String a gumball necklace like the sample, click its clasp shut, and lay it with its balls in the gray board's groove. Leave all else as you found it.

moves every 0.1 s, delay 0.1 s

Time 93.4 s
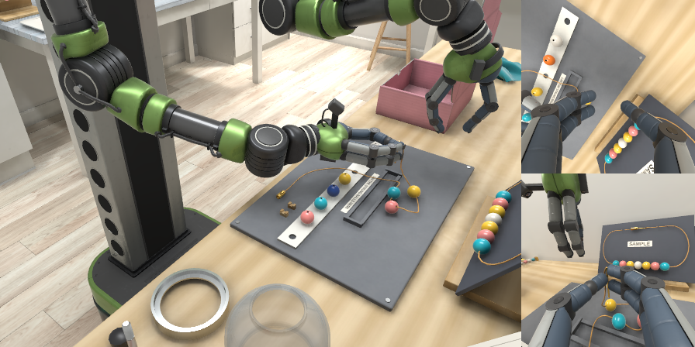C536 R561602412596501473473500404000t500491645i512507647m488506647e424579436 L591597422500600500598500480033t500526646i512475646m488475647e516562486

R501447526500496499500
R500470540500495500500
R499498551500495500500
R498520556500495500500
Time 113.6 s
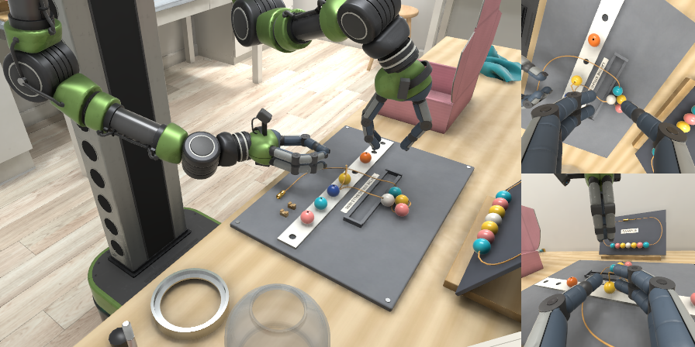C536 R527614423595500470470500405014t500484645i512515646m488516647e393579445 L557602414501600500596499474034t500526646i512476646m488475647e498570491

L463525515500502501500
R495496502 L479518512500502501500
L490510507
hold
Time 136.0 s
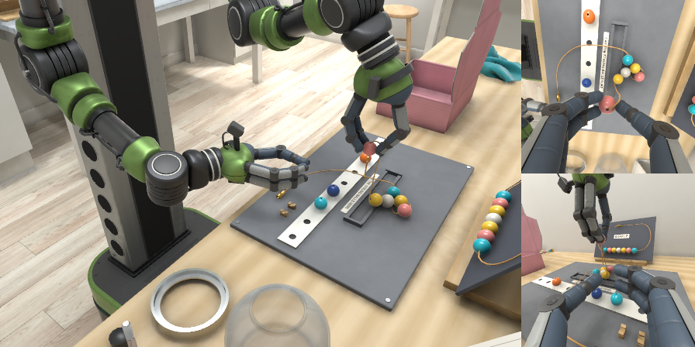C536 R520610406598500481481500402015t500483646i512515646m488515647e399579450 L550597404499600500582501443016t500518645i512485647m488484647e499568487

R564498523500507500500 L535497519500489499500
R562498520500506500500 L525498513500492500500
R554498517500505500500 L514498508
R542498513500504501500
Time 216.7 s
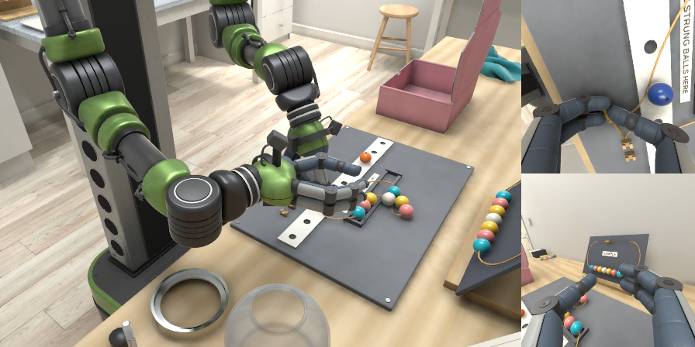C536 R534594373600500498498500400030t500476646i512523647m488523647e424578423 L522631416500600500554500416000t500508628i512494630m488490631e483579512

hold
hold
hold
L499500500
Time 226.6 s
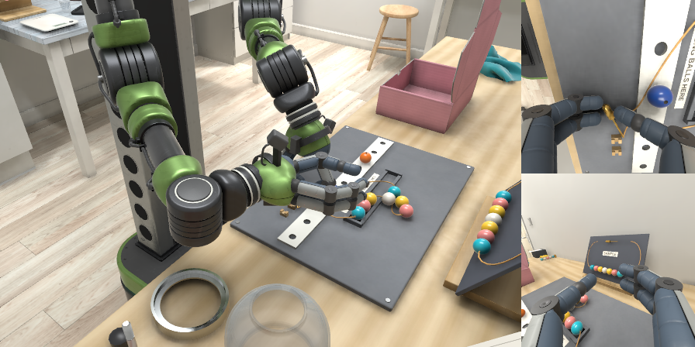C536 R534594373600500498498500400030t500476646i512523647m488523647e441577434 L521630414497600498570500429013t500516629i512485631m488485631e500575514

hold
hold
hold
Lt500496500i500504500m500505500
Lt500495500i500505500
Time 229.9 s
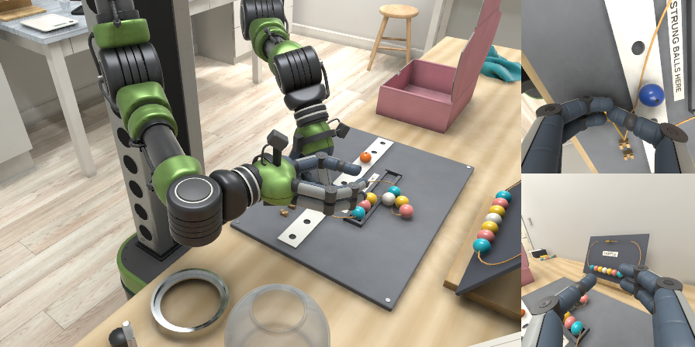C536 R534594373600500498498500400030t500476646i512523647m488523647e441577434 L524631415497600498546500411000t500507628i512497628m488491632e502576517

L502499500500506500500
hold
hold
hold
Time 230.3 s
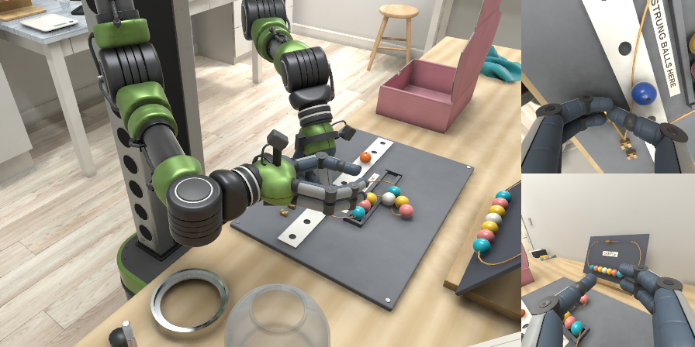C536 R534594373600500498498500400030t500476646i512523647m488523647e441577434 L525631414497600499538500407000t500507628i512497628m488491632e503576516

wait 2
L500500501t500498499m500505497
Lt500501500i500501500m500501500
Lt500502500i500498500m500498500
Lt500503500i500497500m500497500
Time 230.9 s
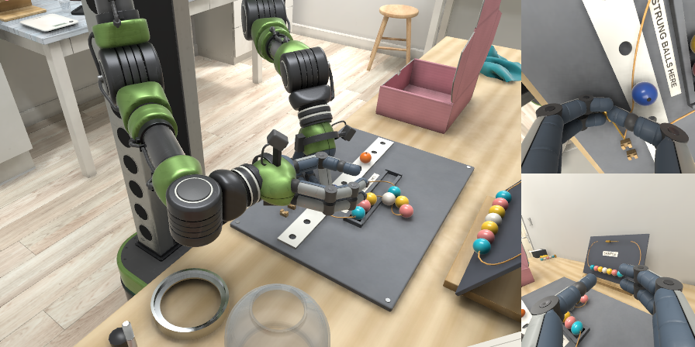C536 R534594373600500498498500400030t500476646i512523647m488523647e441577434 L525631414497600499538500407000t500508628i512497628m488491632e503576516

Li500496500m500497500
Lt500502500
Li500496501
Lt500501501i500496502m500500499
Lt500501501m500501499
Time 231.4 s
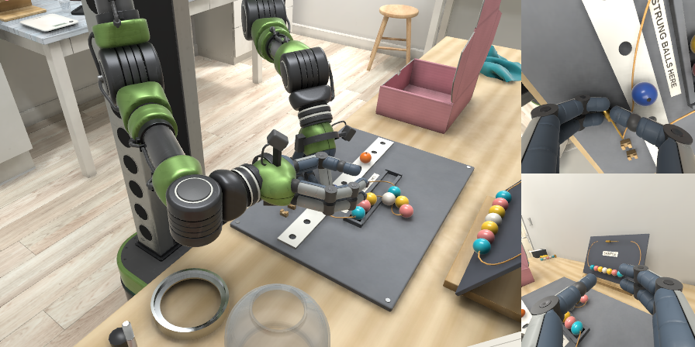C536 R534594373600500498498500400030t500476646i512523647m488523647e441577434 L525631414497600499538500407003t500511628i512493628m488488632e503576516

Lt500501501
Li500499501
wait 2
L499500501499500501500i500499500
L499500500499500502500
L498500499499500503500
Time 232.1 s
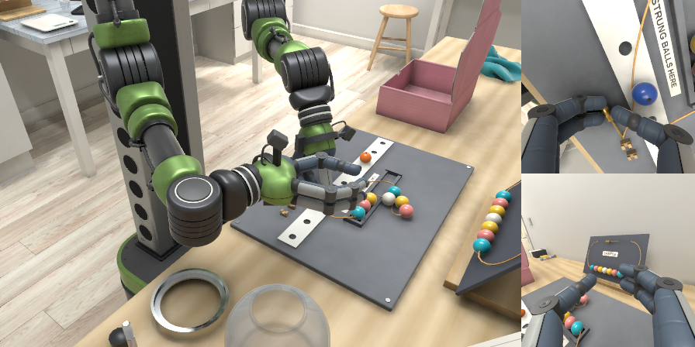C536 R534594373600500498498500400030t500476646i512523647m488523647e441577434 L525631414497600499538500407006t500512629i512489630m488488631e503576516

L498500498t500501500
L497500498
L497501498
Lt500501501
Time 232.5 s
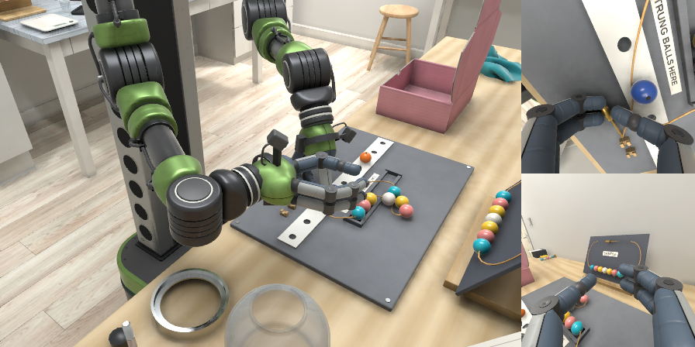C536 R534594373600500498498500400030t500476646i512523647m488523647e441577434 L524631414494600498538500407006t500512629i512489630m488488631e503575516

L498501499
L498500499
L498501498
L498500499t500502502
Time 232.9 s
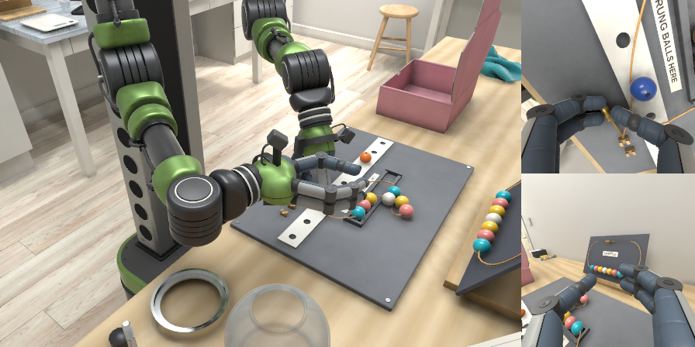C536 R534594373600500498498500400030t500476646i512523647m488523647e441577434 L524631413494600498538500407006t500511629i512489630m488488631e503575515

hold
hold
Lt500503502
L499501500i500501500
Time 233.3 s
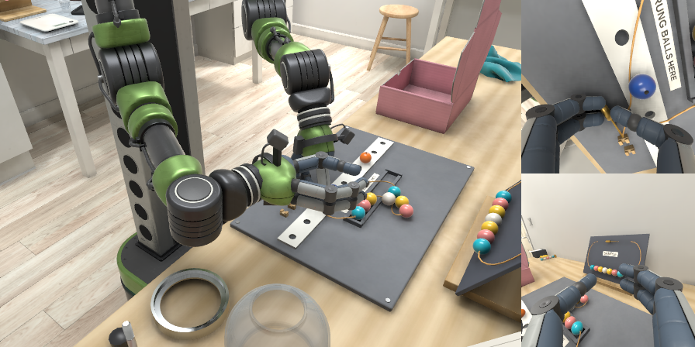C536 R534594373600500498498500400030t500476646i512523647m488523647e441577434 L523631412494600498538500407006t500512629i512488630m488488631e503575515

hold
L498501498
L497501498
L496501497t500503502i500502500
L496501497t500504503
L496501496
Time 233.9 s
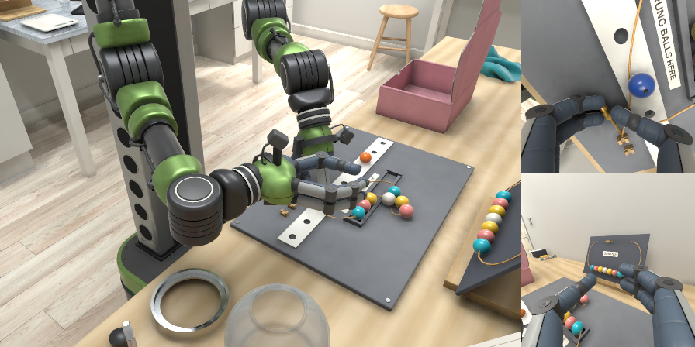C536 R534594374600500498498500400030t500476646i512523647m488523647e441577434 L523631412494600498538500407006t500512629i512487631m488488631e503575514

L495501495
L495502495i500504499
L495502495i500505499
hold
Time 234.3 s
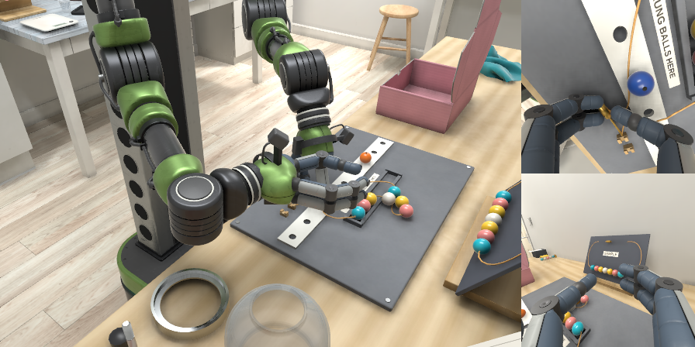C536 R534594374600500498498500400030t500476646i512523647m488523647e441577434 L523631412494600498538500407008t500512630i512486632m488488631e503575514

Li500507498m500501499
Lt500504502i500508498
hold
Li500509497
hold
Li500510497
Li500510497
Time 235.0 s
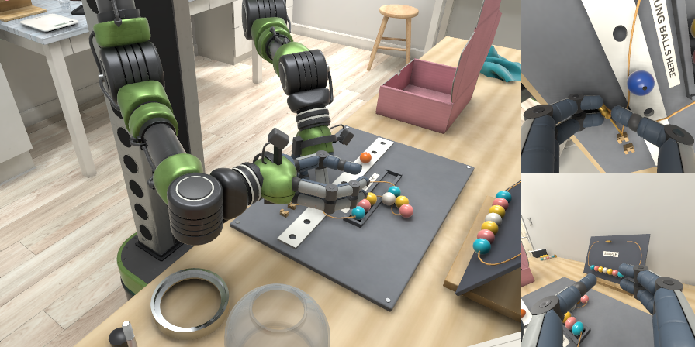C536 R534594374600500498498500400030t500476646i512523647m488523647e441577434 L523631412494600498538500407008t500513629i512486631m488488631e503575514

Li500511497
Li500511496
L495502494i500511496
L495502493i500512496m500501499
Li500512495
L494502492t500503503m500502499
L494502491499500500500i500513495
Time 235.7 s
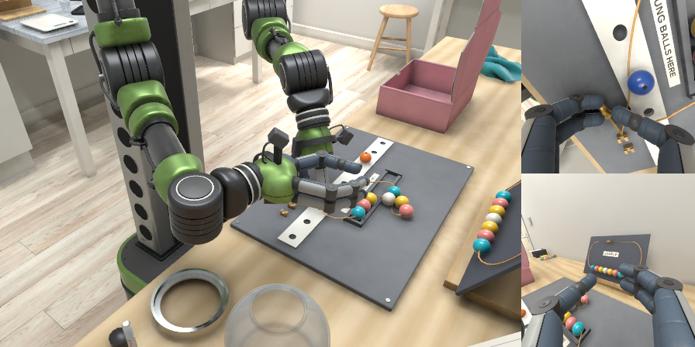C536 R534593374600500498498500400030t500476646i512523647m488523647e441577434 L523631412494600498538500407008t500513629i512486631m488488631e503575513

hold
Li500514494
hold
Li500515494
hold
Li500516493
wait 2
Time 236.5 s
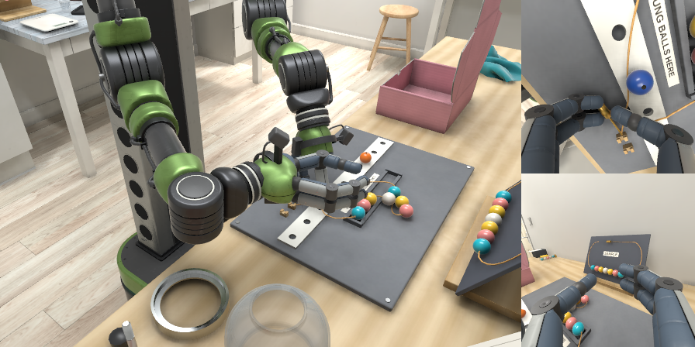C536 R534593374600501498498500400030t500476646i512523647m488523647e441577434 L523631411495600498538500407007t500512629i512486631m488488631e503575513

Li500517492
hold
Lt500504503
Li500518491
hold
Li500519491m500502499
Lt500505503
Li500519490
Li500519490
L493502490i500519490
hold
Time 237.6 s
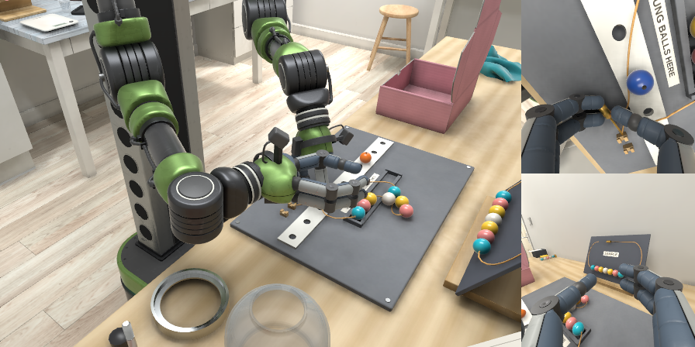C536 R534593374600501498498500400030t500476646i512523647m488523647e441577434 L523631411495600498538500407007t500512629i512487631m488489630e503575513

L492502489i500520489
L491502489
L490502488
L490502487t500505504
Li500521489m500501500
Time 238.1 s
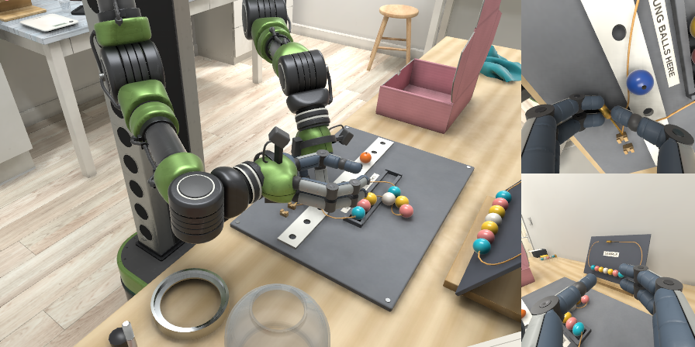C536 R534593374600501498498500400030t500476646i512523647m488523647e441577433 L523631411495600498538500407007t500512629i512487631m488489630e503574513

Li500521488
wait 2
L489502487t500506504i500522488
L489502486
L488502485i500522487
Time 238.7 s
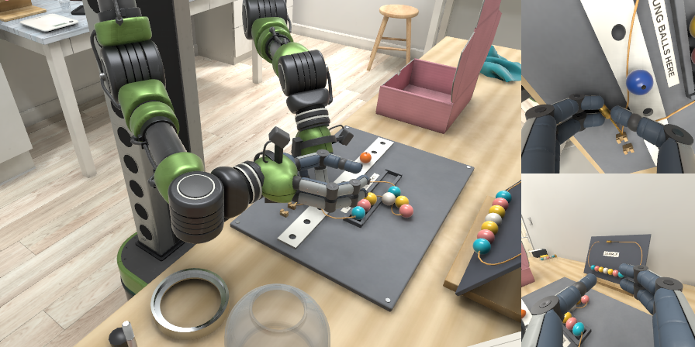C536 R534593374600501498498500400030t500476646i512523647m488523647e441577433 L523631411495600498538500407007t500512629i512486631m488489630e503574513

L487502485i500523487
Lt500506505
Lt500507505
Li500524486
hold
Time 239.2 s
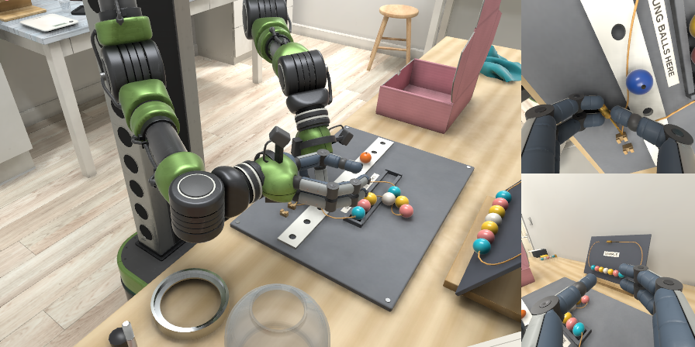C536 R534593375600501498498500400030t500476646i512523647m488523647e441576433 L523631411495600498538500407007t500512629i512486631m488489631e503574512

hold
Lm500501500
Li500525485m500501500
Lm500500499
Lt500508505m500500499
Lm500499500
Li500526484m500500501
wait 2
Lt500508506
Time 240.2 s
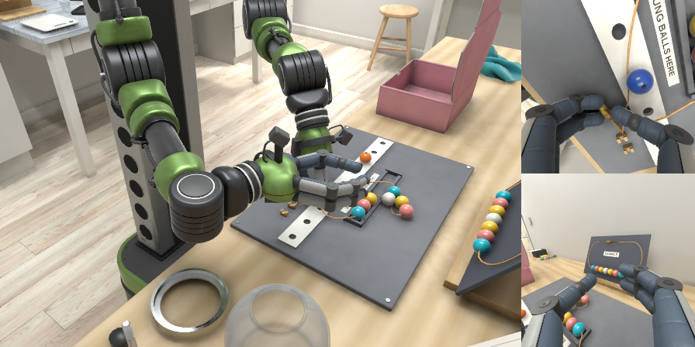C536 R534593374600501498498500400030t500476646i512523647m488523647e441576433 L523631411495600498538500407008t500512629i512486631m488488631e503574513

Li500526483m500500499
L488502485i500527483
L490502487
L492501490
L494501493i500527482
L496501495
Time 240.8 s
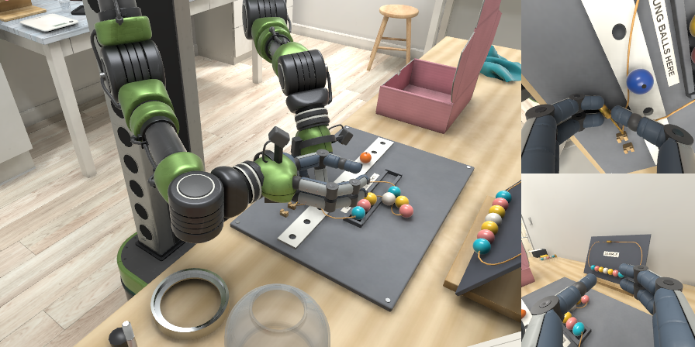C536 R534593374600501498498500400030t500476646i512523647m488523647e441576433 L523631411495600498538500407007t500512630i512487631m488489630e503574513

L498501497
L499501499t500506503i500523485
L499502500t500504502i500519488
L499502502t500501501i500512493
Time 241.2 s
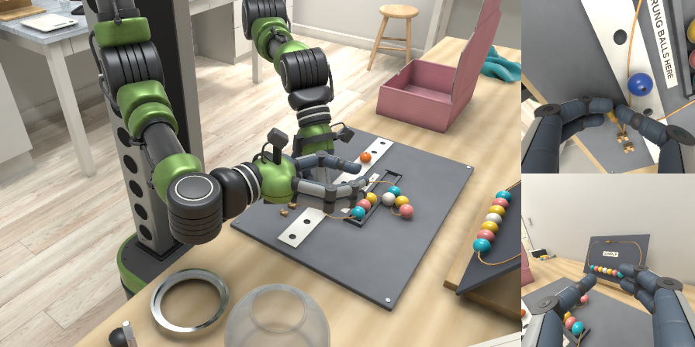C536 R534593374600500498498500400030t500476646i512523647m488523647e441577433 L524630412495600497538499407006t500518633i512500622m488489630e503575514

L499502503t500499500i500504501
L500502504t500498500i500496507
R499499501 Lt500497498i500492509
Lt500496498i500489510
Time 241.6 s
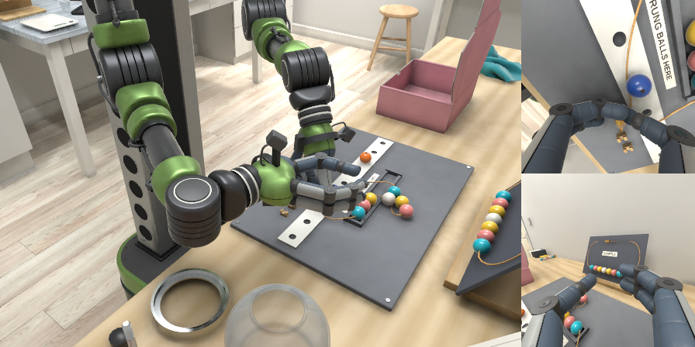C536 R533594373600500498498500400030t500476646i512523647m488523647e441577434 L524630412494600497538499407001t500518633i512510616m488489630e503575515

Lt500496498i500487509
Lt500496498i500486507
Li500489505
Li500492503
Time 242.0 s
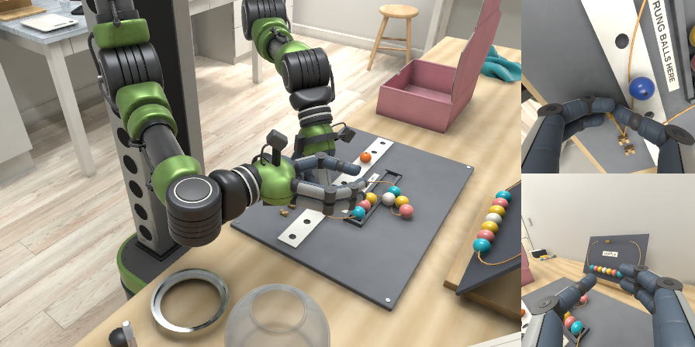C536 R533594373600500498498500400030t500476646i512523647m488523647e441577434 L524631413494600497538500407004t500513630i512497627m488489630e503575516

hold
L500499502
hold
hold
hold
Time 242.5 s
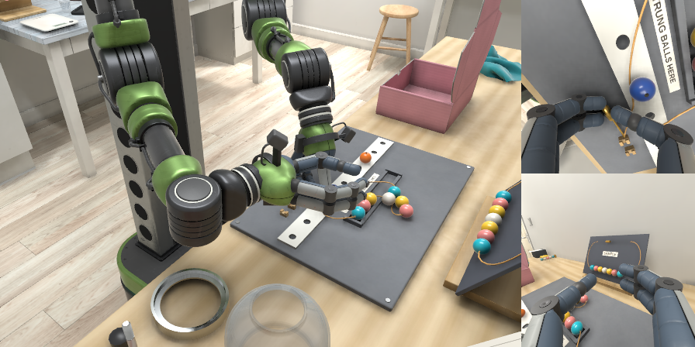C536 R534594373600500498498500400030t500476646i512523647m488523647e441577434 L524631413494600497538500407006t500512630i512489630m488489630e503575516

L500497502t500505500i500495500m500495500
L500495501
L500491501
L499489500
L499488500500496500500
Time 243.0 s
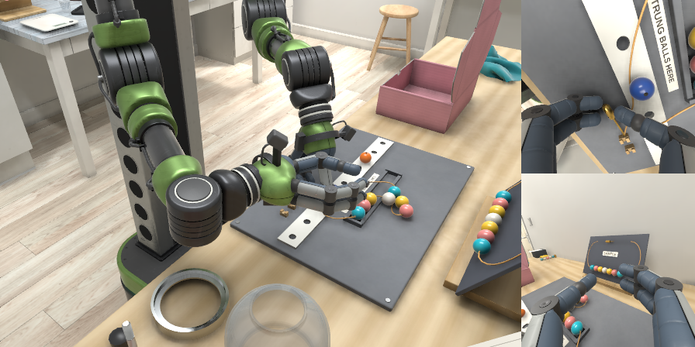C536 R534594373600500498498500400030t500476646i512523647m488523647e441577434 L524630413494600498538500407015t500516630i512485630m488484630e503575516

L498488499500492500500
L499491499500489500500
L499492499500489500500
L500495500500492500500
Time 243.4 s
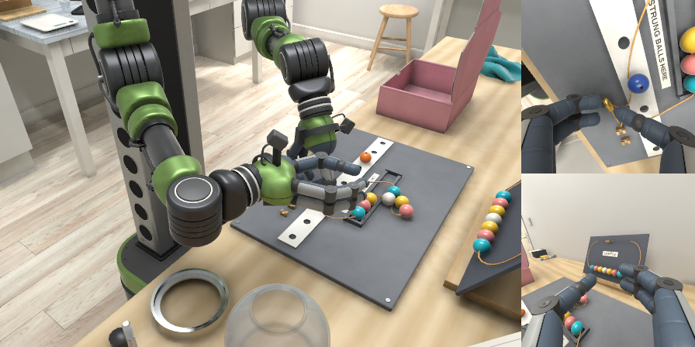C536 R534594373600500498498500400030t500476646i512523647m488523647e441577434 L524626413494600497544500410016t500517630i512484630m488484630e502575515

hold
hold
hold
L499503502501503498500
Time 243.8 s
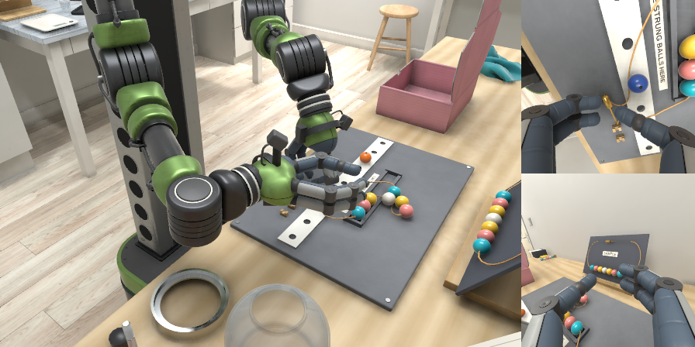C536 R534594373600500498498500400030t500476646i512523647m488523647e441577434 L524625412495600497550500413016t500517630i512484630m488484630e502575515

L500506504501505497500t500497498i500502499m500502499
L500509504502506497500t500499500i500502500m500502500
L500511504501506497500t500496498i500503499m500502499
L500511503t500493496i500505498m500505498
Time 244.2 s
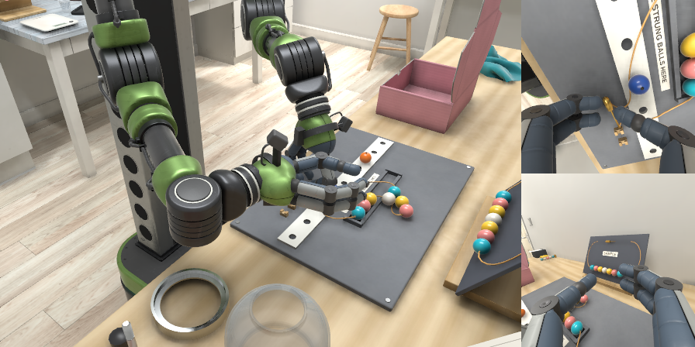C536 R534594373600500498498500400030t500476646i512523647m488523647e441577434 L524627413497600498546500411013t500515629i512485630m488485630e502575515

L499510502t500501501i500500501m500500501
L500507501t500503502
L500505502
L500503502
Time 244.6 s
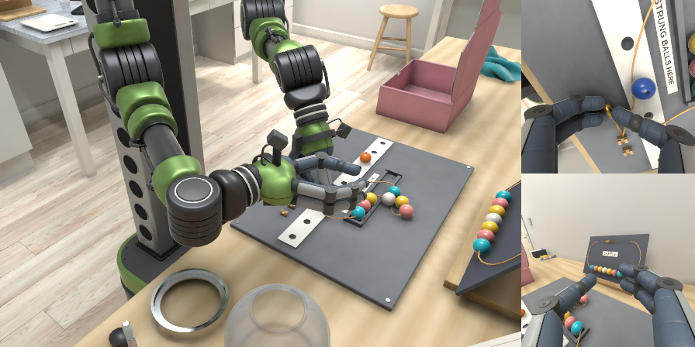C536 R534594373600500498498500400030t500476646i512523647m488523647e441577434 L524630413499600499543500410010t500514628i512487630m488486630e502575515

hold
hold
hold
Lt500496500i500504500m500504500
Lt500495500i500505500m500505500
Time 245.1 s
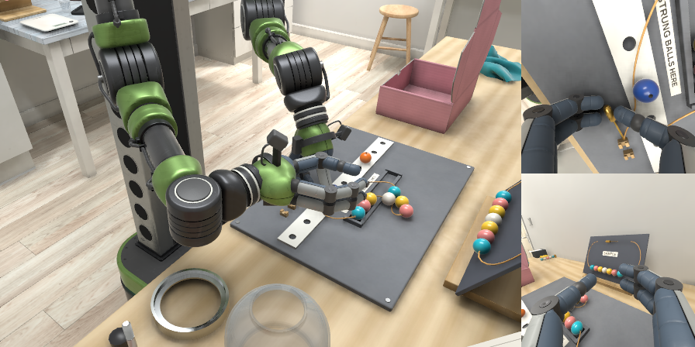C536 R534594373600500498498500400030t500476646i512523647m488523647e441577434 L524631414499600499543500410012t500515629i512486631m488486631e502575515

Lt500495500i500505500m500505500
Lt500495500i500505500m500505500
Lt500495500i500505500m500505500
Lt500499499i500501499m500501499
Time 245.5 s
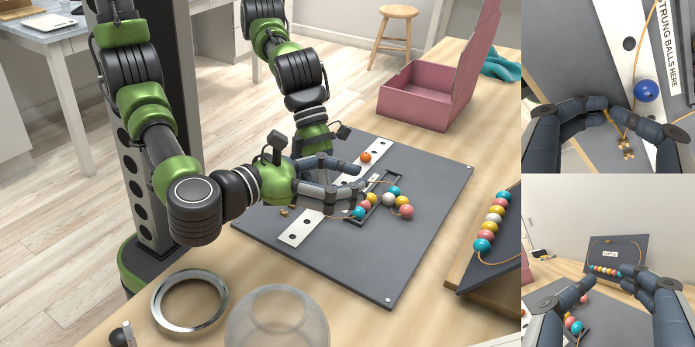C536 R534594373600500498498500400030t500476646i512523647m488523647e441577434 L524631414499600499543500410001t500510630i512492631m488491631e502575515

Lt500497497i500502498m500503497
Lt500495495i500503497m500506495
Lt500494496
Lt500494497i500504498m500507496
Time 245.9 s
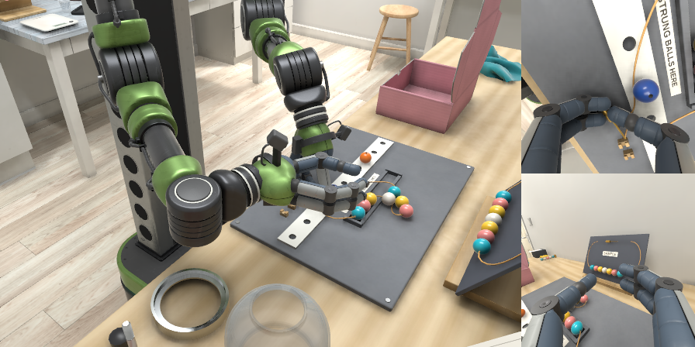C536 R534594373600500498498500400030t500476646i512523647m488523647e441577434 L524631414499600499543500410000t500508627i512495629m488491631e502575515

Lt500495498
Lm500508495
Lm500509495
hold
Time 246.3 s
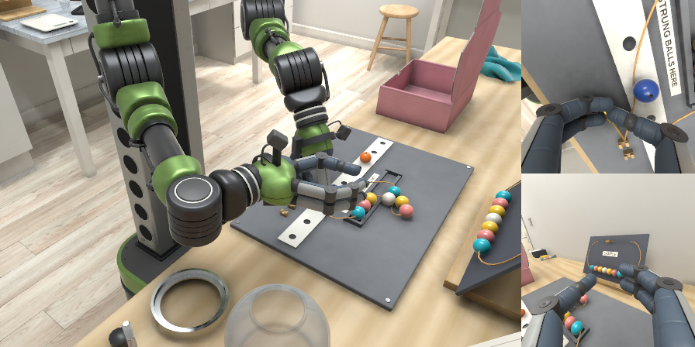C536 R534594373600500498498500400030t500476646i512523647m488523647e441577434 L524631414499600499543500410000t500507628i512497628m488490631e502575515

hold
R498499508492500501500t500505500i500495500m500494500 L500495502
R495500514484499501500 L501490503
R493500520478499501500t500505500i500495500 L503483505
R492499521476499501500t500503499i500497499m500497499 L504476506500499500500
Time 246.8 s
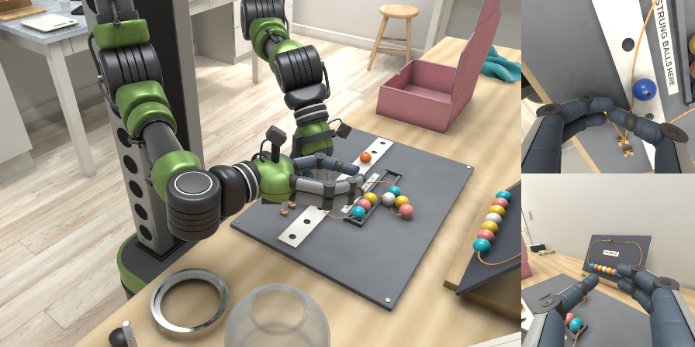C536 R533594376600501498498490400022t500480646i512519647m488519647e440577435 L524629414499600499543500410000t500507628i512497628m488491631e502575516

R493499522475499502500t500507498i500494498m500494498 L506466507500497500500
R493500522475499502500t500501500i500499500m500499500 L507459509501493500500
R493500522475499502500 L512455512501489500500
R494500521475499502500m500502501 L517456515501486500500
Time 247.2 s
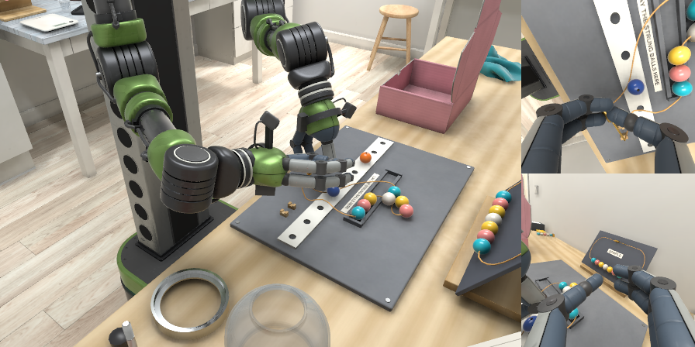C536 R531594383600503499500463407014t500484645i512516646m488515646e437579443 L526619416499600499547500412000t500507628i512497628m488491631e502576516

R495500522475499502500 L523459518501485499500
R497501522475498502500 L527463519501484499500t500496499m500510494
R499501523475498502500 L534470516501484499500
R501501522475498502500 L540477511500483500500
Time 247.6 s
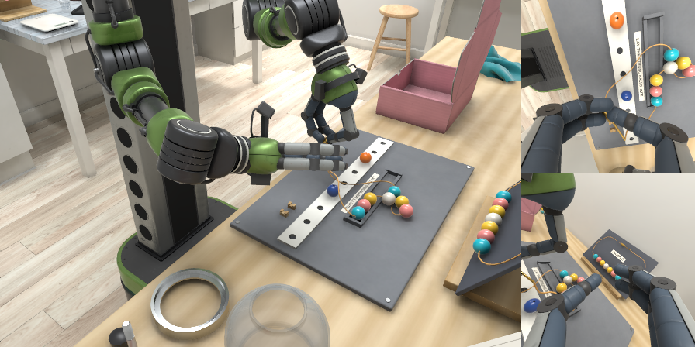C536 R529595389600505499502438421017t500482645i512516647m488516647e433580451 L534605421499600500562500421000t500507628i512497628m488491631e503575516

R503502522475499502500 L544486503500484500500
R505502521476499501500 L545493497500484499500
R507502521476499501500 L540498495501486499500
R509502520476499501500 L532500495501489499500
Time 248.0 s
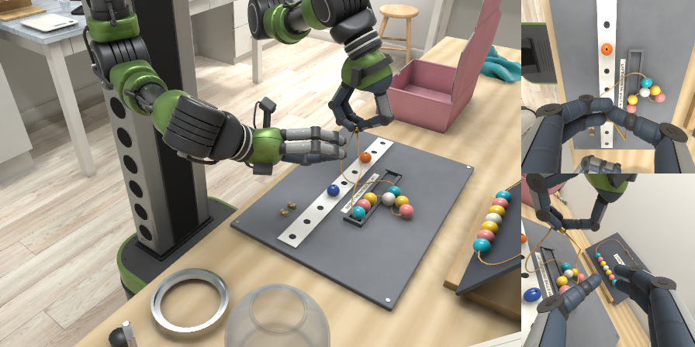C536 R530596396600507499505419442017t500482645i512516647m488516647e429580458 L548601422499600500575500434000t500507628i512497628m488491631e508574512

R510502520475499502500 L519500497
R511502519475499502500 L509500500
R512502518475499502500
R513502517475499501500 Li500502499m500511493
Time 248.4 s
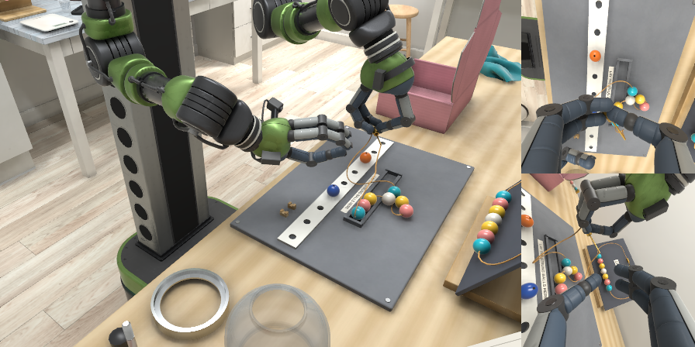C536 R534597402600509498508406467017t500482645i512516647m488516647e425580463 L555601421500600501580501440000t500507628i512497628m488491631e511571508

R514503517475499502500
R515502517477499501500
R516503518483499501500
R516503518490500501500
